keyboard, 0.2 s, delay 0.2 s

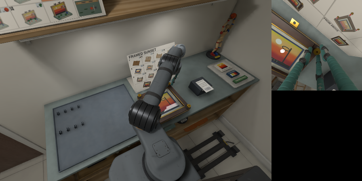R 265 764 709, 0 100 0, -30 0 96, 35. Base. Head -26 50. Camera 821, 0 77 64, 100 0 0

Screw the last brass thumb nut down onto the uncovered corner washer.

> q23
